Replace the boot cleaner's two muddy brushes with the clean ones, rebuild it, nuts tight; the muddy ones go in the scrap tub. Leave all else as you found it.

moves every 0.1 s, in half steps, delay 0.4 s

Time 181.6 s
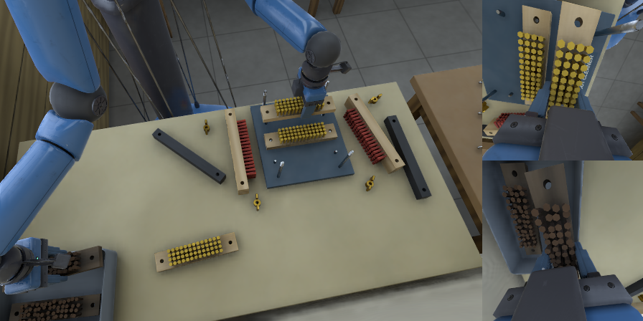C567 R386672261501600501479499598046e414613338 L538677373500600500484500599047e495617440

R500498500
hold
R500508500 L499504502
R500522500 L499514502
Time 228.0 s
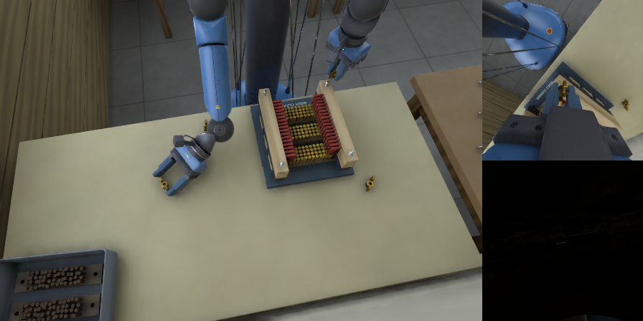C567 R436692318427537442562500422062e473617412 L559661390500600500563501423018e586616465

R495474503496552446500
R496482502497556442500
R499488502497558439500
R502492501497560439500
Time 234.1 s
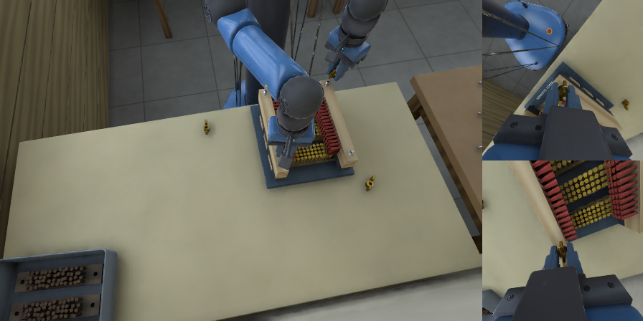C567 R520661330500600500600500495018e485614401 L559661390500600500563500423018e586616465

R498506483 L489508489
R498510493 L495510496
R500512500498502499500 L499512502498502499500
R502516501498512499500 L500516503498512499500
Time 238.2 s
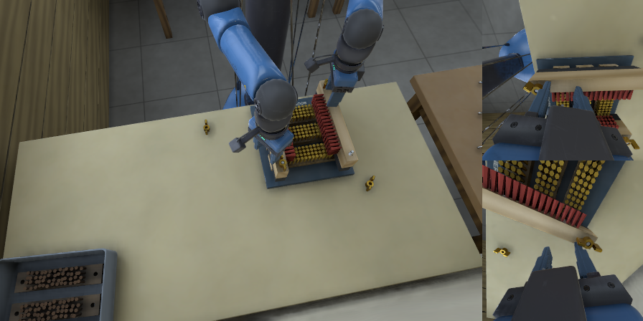C567 R510665333500600500569500428046e480615406 L555666375501600500494500400046e581618450

R519498469500492500500 L513500536502492501500
R505498461500492497500 L526500531500492500500
R483498454500492497500 L544502522500492500500
R466498450500494500500 L560502511500492500500
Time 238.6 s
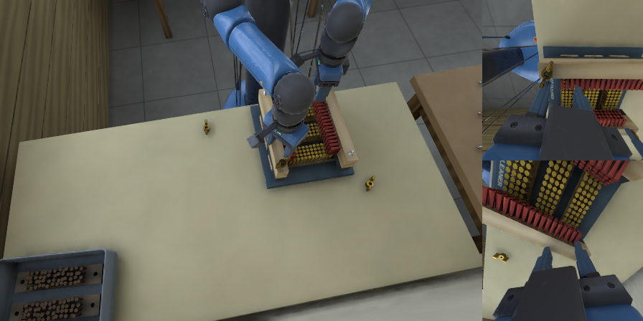C567 R519666335499600500573500432046e482615406 L548665380501600500500500400046e582618450

R458500459499494502500 L559500496500492500500
R458500479499492502500 L545500482500494500500
R460500499500492500500 L526500470500494500500
R466500514500494500500 L510498465501492498500
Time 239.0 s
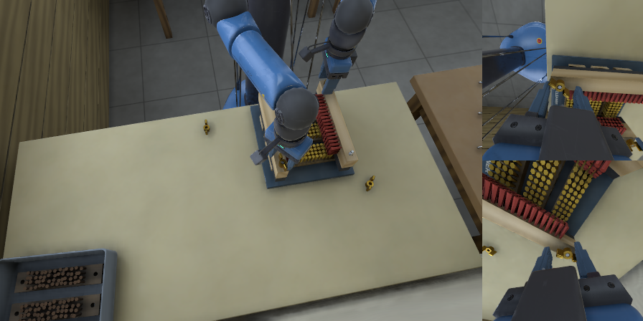C567 R518666326500600500577500437046e485613399 L555666385500600500506500400046e585617458

R476502527500494500500 L494498465500492497500
R489502537500492500500 L480498467498492499500
R507500546500492500500 L461500475500492500500
R525500553500492500500 L444500484500494500500
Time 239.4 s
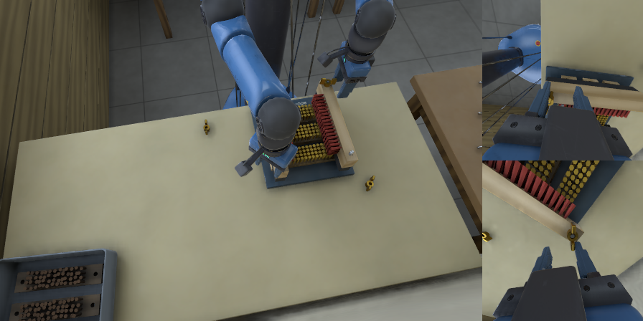C567 R510665322500600500581500441046e483613397 L564666381499600500512500401046e582617459

R535500543502492501500 L446498498499494502500
R538500522502492501500 L458498515499492502500
R537498501500494500500 L475500526500492500500
R534498486500494500500 L488500534500492500500
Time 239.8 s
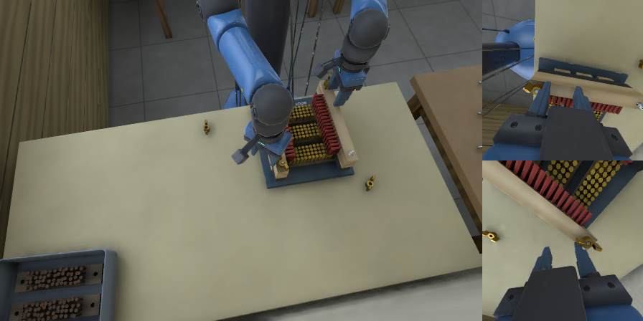C567 R509666331500600500584499445046e480615404 L558666375500600501517500402046e581618451

R527498473500492500500 L503500538500492500500
R514500463500492497500 L519500538500492500500
R497498452500492497500 L539500531502492501500
R478498444500492500500 L557500522502492501500
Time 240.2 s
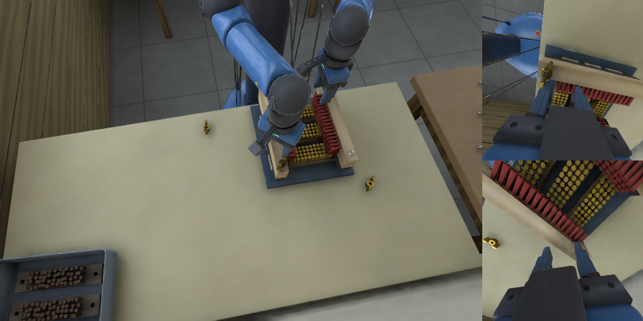C567 R516666334499600500586501450045e482615406 L550666378501600500523500403046e581618450

R467498451499492502500 L557502509500492500500
R464500469500494500500 L546502493500494500500
R462502490500494500500 L532500479501494498500
R464500507500492500500 L519498469500492497500
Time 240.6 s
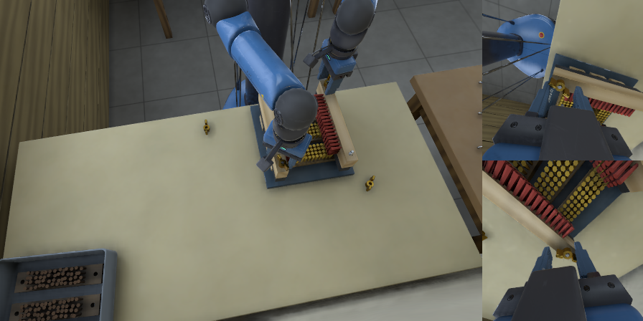C567 R518666326500600501590500456046e485613399 L555666385500600500529500404046e584617458

R470500522500492500500 L503498464498492499500
R481500534499494502500 L488498463500492500500
R497502546499494502500 L468500467500492500500
R512502555500492500500 L450500473500494500500
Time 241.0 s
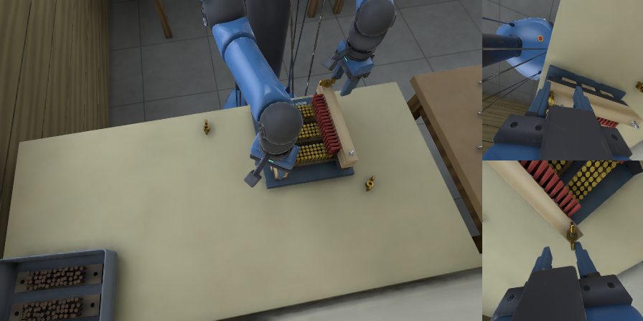C567 R510666320500600500592500461046e484612395 L565666383500600501534501406046e583616461

R524500550500492500500 L447498486500494500500
R532498530500492500500 L456498504499492502500
R535498510501492498500 L468500521499492502500
R537500496501492498500 L481500531500492500500
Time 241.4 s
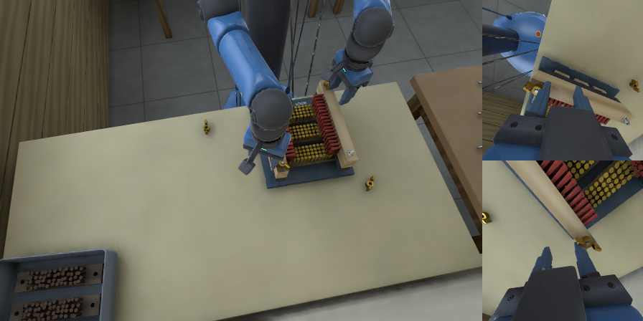C567 R508666328500600499594500465046e481614402 L560666376500600501539500408046e581618453

R533502480500492500500 L494502536500492500500
R522502466500492500500 L510504539500492500500
R507502452500492500500 L533504539502492501500
R493502441500490500500 L548504536502490501500
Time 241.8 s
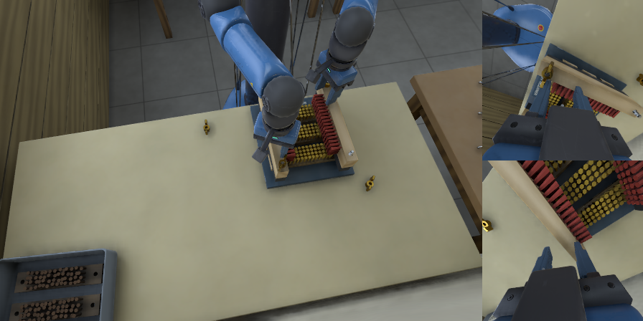C567 R514666333500600500596500471046e481616406 L552666377500600500544500410046e581618450

R497502465498460499500 L527504524500460500500
R510502503498422499500 L491504505500422500500
R514504518500434500500 L480502497500434500500
R505502509500472500500 L488500499500472500500
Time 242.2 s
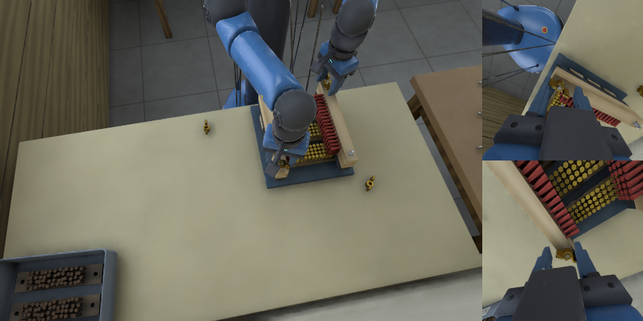C567 R518667325500600500597500478046e485613399 L556666385500600500550500413046e584617458

hold
hold
R500482500 L500484500500500500500
R499464502500502500500 L501468498
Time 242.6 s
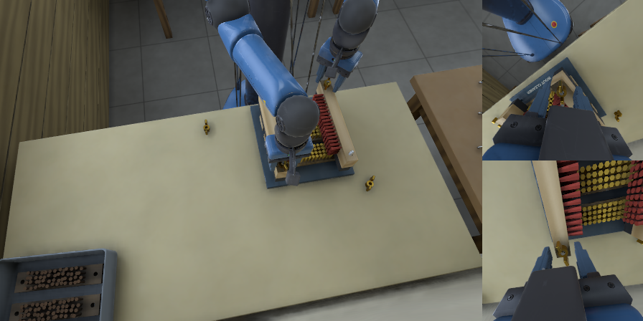C567 R519667324500600500598500519046e486612397 L555667387500600500581500441046e585616461

R492452507500516500500 L504454488500498500500
R480450515500534500500 L511450473
R463468527500560500500 L525468443500494500500
R449494539502586501500 L536492416501490498500
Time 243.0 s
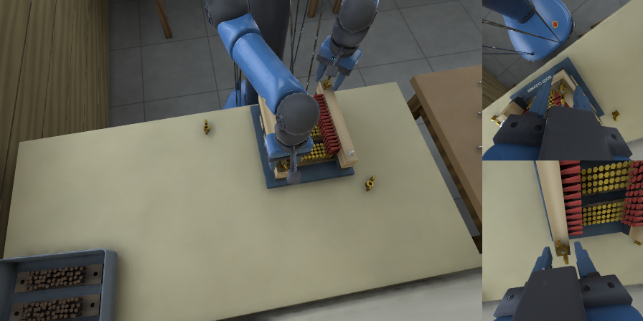C567 R519665324500600500598500520046e486612397 L555665387500600500581500442046e585616461

R444510542502596501500 L542508401501490498500
R445516541500598500500 L546514393500490500500
R445522544500600500500 L547514392498490499500
R445526544500598500500 L547514392498490499500
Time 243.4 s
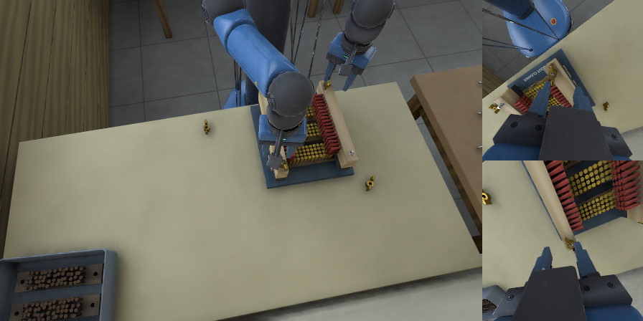C567 R513656329500600499599500484046e483614400 L559657378500600500584500445046e582618454

R445528544500598500500 L547514392498488499500
R444530545502598501500 L546518393498488499500
R443532544502600501500 L543532397498490499500
R444534542500600500500 L540548404498490499500
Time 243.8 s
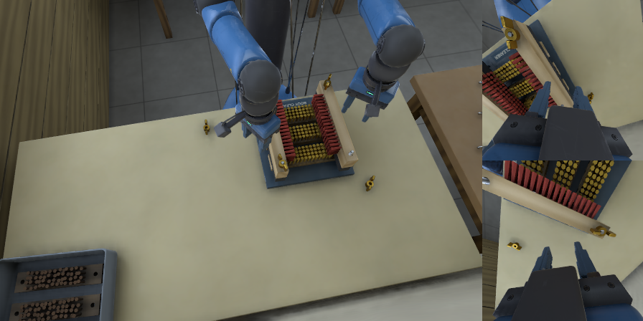C567 R501660338500600499560499420046e477617412 L569660354500600501588500452046e577618435

R445532544500598500500 L533566422498492499500
R445532544500598500500 L526574441498494499500
R445530544500598500500 L516560464
R444530545502598501500 L508538481497498500500
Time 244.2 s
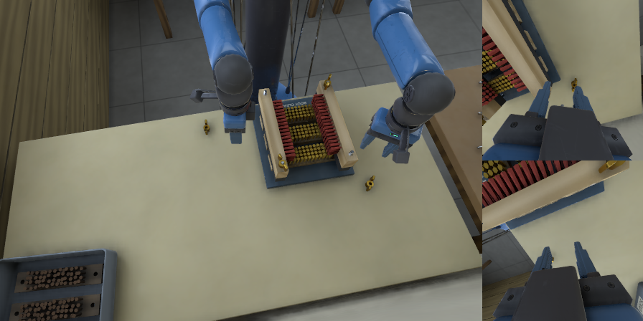C567 R488667348500600500489500401046e473618424 L579666331500600501591500459046e578613413

R445530544502596501500 L502518491
R448530540500590500500 L500506497
R461524530500568500500
R477514520500544503500
